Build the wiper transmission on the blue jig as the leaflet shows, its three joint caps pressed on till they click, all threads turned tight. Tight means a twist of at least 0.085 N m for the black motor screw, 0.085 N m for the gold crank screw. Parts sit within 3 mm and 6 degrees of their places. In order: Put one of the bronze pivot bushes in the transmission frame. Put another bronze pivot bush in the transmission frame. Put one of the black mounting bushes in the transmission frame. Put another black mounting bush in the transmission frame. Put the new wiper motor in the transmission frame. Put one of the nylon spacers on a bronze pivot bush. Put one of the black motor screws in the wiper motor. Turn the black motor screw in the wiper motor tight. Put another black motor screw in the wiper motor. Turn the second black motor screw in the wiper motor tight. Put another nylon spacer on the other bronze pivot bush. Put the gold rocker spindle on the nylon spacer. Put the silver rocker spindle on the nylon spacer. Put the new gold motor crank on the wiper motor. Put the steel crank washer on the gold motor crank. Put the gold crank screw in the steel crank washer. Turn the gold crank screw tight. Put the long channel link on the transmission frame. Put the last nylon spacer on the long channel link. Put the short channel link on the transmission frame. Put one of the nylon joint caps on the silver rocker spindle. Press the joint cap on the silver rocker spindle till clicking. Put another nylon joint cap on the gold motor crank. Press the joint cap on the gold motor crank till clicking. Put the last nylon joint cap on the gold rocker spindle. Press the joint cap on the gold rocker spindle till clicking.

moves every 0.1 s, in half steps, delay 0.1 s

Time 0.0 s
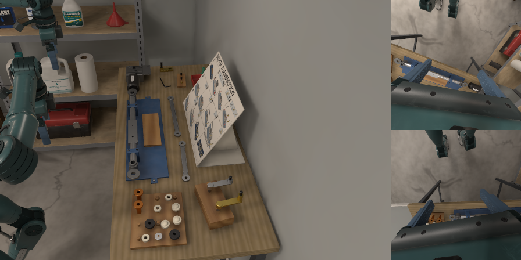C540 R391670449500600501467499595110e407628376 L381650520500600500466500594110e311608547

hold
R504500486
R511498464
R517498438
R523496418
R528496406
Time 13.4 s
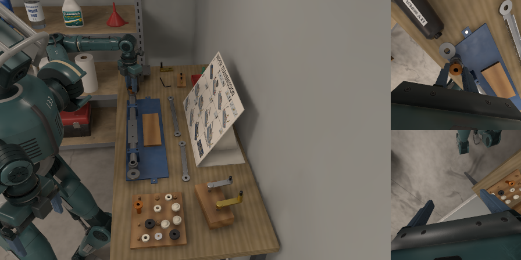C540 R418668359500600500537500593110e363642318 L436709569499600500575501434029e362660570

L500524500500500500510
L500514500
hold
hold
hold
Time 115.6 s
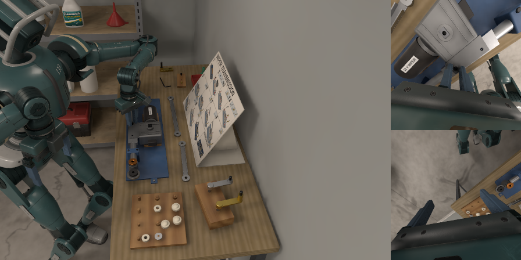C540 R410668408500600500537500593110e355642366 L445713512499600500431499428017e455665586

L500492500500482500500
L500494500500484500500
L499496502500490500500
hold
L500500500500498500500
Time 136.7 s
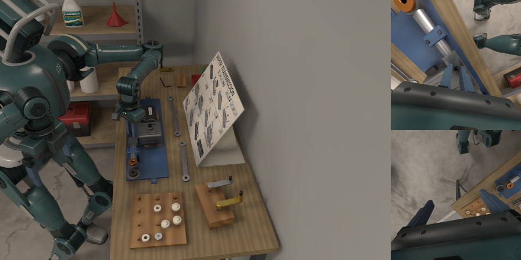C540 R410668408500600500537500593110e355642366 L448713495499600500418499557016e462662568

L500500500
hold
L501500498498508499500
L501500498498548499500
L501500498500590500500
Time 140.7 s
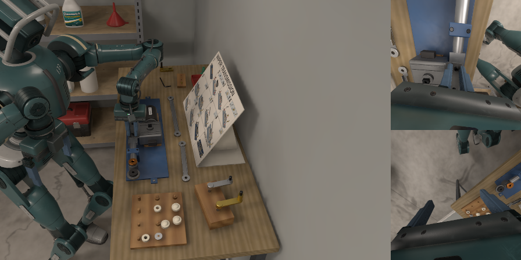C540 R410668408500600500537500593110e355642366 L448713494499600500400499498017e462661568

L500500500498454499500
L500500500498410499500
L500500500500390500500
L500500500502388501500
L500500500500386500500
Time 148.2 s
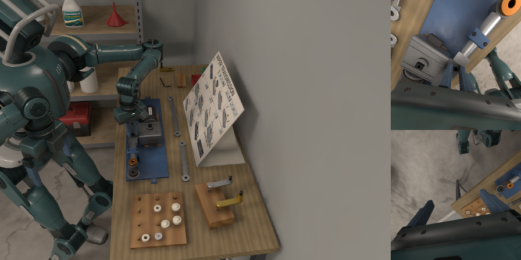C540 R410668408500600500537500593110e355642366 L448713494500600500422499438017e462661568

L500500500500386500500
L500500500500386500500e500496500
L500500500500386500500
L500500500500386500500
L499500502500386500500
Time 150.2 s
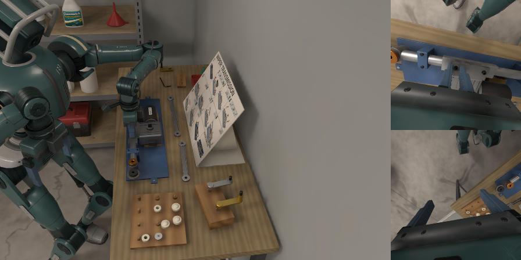C540 R410668408500600500537500593110e355642366 L448713494499600499478500597017e462662568

L500500500500390500500
L500500500500410500500
L500500500500436500483e500494500
L500500500500466500500
L500500500500488500500
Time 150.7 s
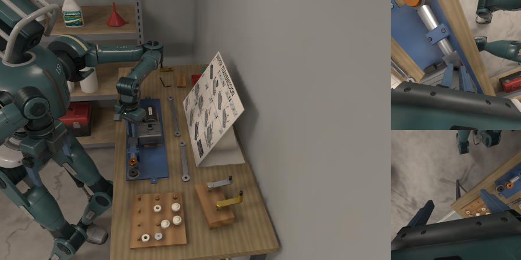C540 R410668408500600500537500593110e355642366 L448713495499600500414500551011e462663568

hold
L500500500500508500500
L500500500500548500500
L500500500500590500500
L500500500500610500500
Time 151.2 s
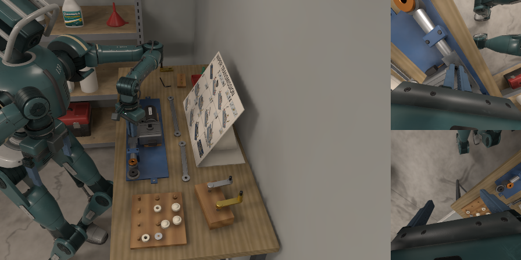C540 R410668408500600500537500593110e355642366 L448713495499600500427500569009e462663568

L500500500500614500500e500496500
L500500500500614500500
L500500500500614500500
L500500500500614500500
L500500500500614500500e501494503
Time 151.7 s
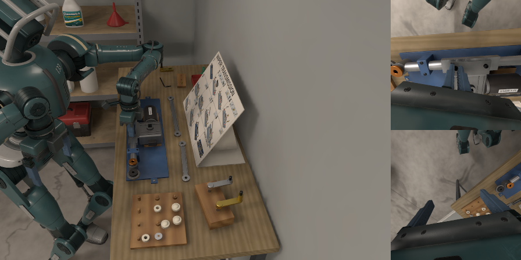C540 R410668408500600500537500593110e355642366 L448713494499600500525500597009e462663568

L500500500500614500500
L500500500500614500500
L500500500500614500500
L502500501500614500500
L502500501500614500500e500492500
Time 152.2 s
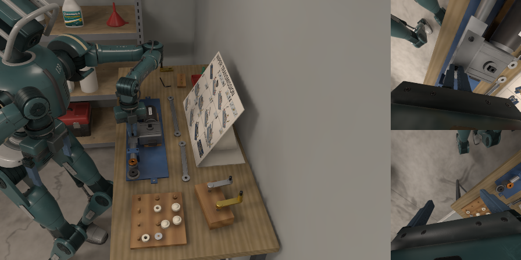C540 R410668408500600500537500593110e355642366 L448713494499600500597501525009e462662568

L502500501500614500500
L502500501500614500500
L502500501500612500500
L502500501500614500500
L502500501500614500500e500496500
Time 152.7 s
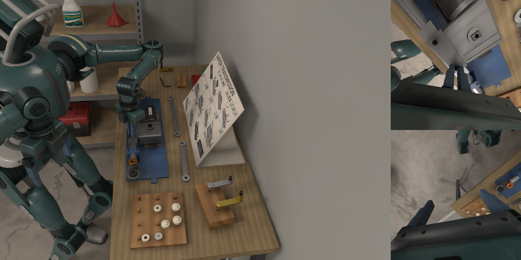C540 R410668408500600500537500593110e355642366 L448713494499600500569500428009e462662568

L502500501498614499500
L502500501498614499500
L502500501501612498500
L502500501501614498500e501494498
L503500499500614500500
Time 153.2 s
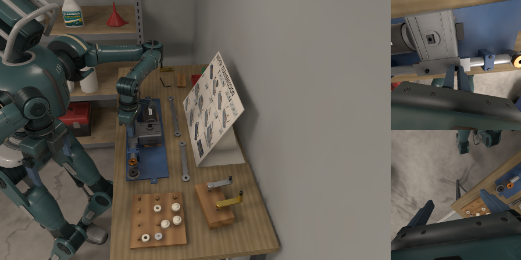C540 R410668408500600500537500593110e355642366 L448713494499600500480500402009e462662568

L503500499500614500500
L503500499498614499500e499498502
L503500499498610499500
L503500499500590500500
L501500498500564500500
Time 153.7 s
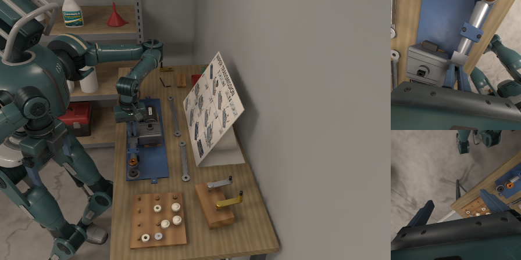C540 R410668408500600500537500593110e355642366 L448713495500600500403500477009e462661568

L501500498500534500500
L501500498500512500500
hold
hold
L501500498498500499510
L501500498498500499508
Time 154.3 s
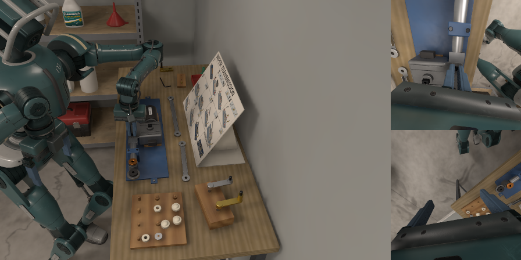C540 R410668408500600500537500593110e355642366 L448713495499600500400499500009e462662568

hold
hold
L499500502500492500500
L499500502500452500500
L500500500500410500500e501496503
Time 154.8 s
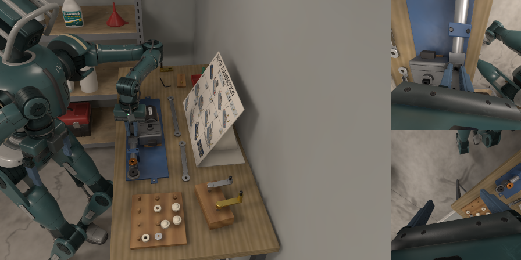C540 R410668408500600500537500593110e355642366 L448713494500600500400500499017e462662568

L500500500500390500500
L500500500500386500500
L500500500500386500500
L500500500500386500500e501498503
L500500500500386500500
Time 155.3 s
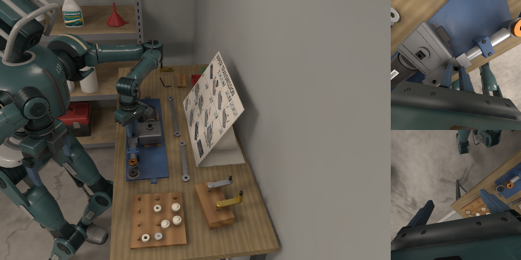C540 R410668408500600500537500593110e355642366 L448713495500600500445500417017e462662568

L500500500500386500500
L500500500500386500500
L500500500500386500500e501498503
L500500500500386500500
L500500500500386500500
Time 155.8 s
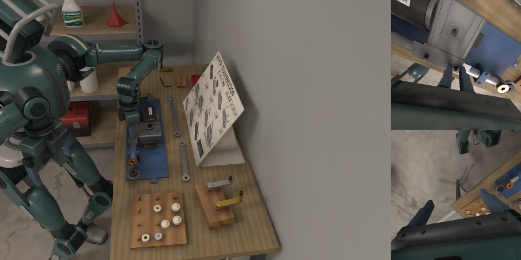C540 R410668408500600500537500593110e355642366 L448713495500600500547500411017e462662568

L500500500500386500500
L500500500500386500500
L500500500500386500500e500498500
L500500500500386500500
L500500500500386500500
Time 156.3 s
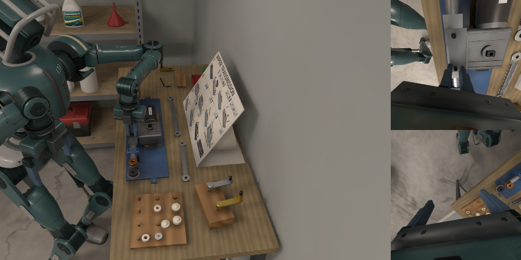C540 R410668408500600500537500593110e355642366 L448713495500600500600500498017e462662568

L500500500500386500500
L500500500500386500500e501498503
L500500500500388500500
L500500500500386500500
L500500500498386499500
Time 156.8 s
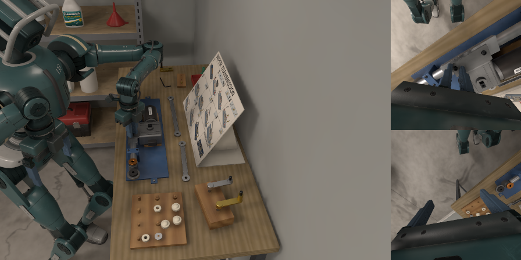C540 R410668408500600500537500593110e355642366 L448713495500600500550500587017e462662568

L500500500500386500500
L500500500500386500500e501496503
L500500500500386500500
L500500500500390500500
L500500500500410500500
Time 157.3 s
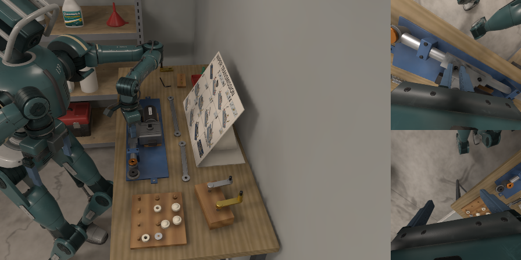C540 R410668408500600500537500593110e355642366 L448713495500600500448500585017e462662568

L500500500500436500483
L500500500498466499500
L500500500498488499500
L501500498500498500500
L501500498500508500500
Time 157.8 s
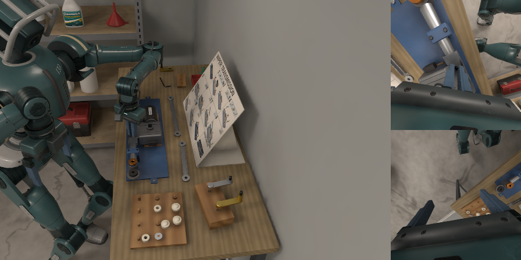C540 R410668408500600500537500593110e355642366 L448713495500600499413500549009e462663569

L501500498500548500500
L501500498500590500500e501494503
L500500500500610500500
L500500500500614500500
L500500500500614500500
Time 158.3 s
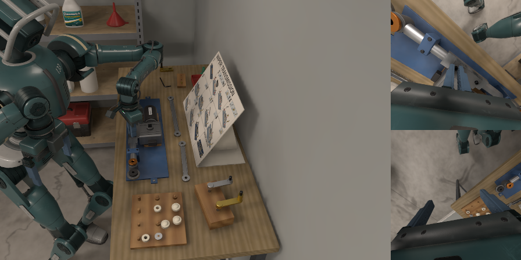C540 R410668408500600500537500593110e355642366 L448713495500600500452500588009e462663568

L500500500500614500500
L500500500500614500500e500496500
L500500500500614500500
L500500500500614500500
L500500500500614500500e501494503
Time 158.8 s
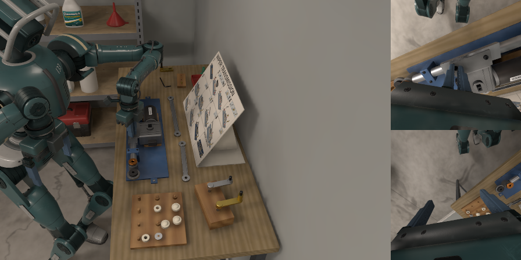C540 R410668408500600500537500593110e355642366 L448713494500600499544501590009e462663568

L500500500500614500500
L502500501500614500500
L502500501501614498500
L502500501501614498500
L502500501500614500500e500494500
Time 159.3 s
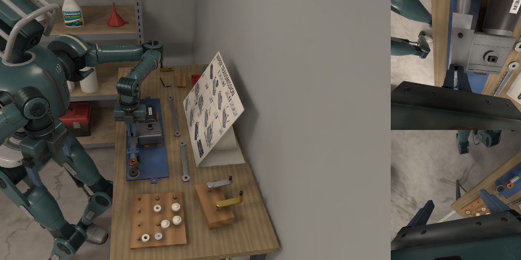C540 R410668408500600500537500593110e355642366 L448713494499600499600501494009e462662568

L502500501500614500500
L502500501501614498500
L502500501499614497500
L502500501498614499500e499496502
L502500501500614500500
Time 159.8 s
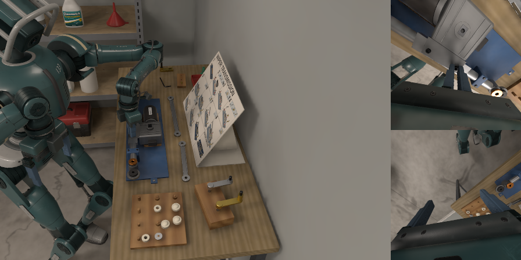C540 R410668408500600500537500593110e355642366 L447713494500600500542500409009e462662568

L502500501501614498500
L503500499501614498500
L503500499500614500500e501494503
L503500499500612500500
L503502499498612499500
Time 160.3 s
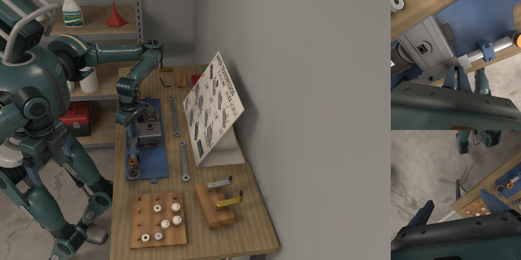C540 R410668408500600500537500593110e355642366 L448713495499600500441499419009e462661568

L503502499498610499500
L503500499500590500500
L501500498500566500500
L501500498500536500500
hold
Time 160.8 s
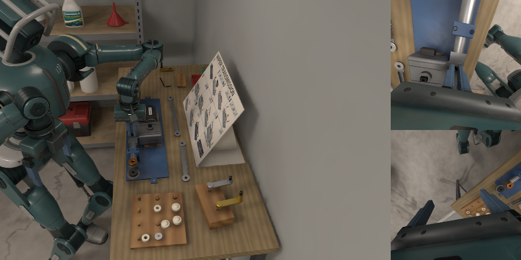C540 R410668408500600500537500593110e355642366 L448713495499600500400499494009e462662568

hold
L501500498498500499510
L501500498498500499508
hold
hold
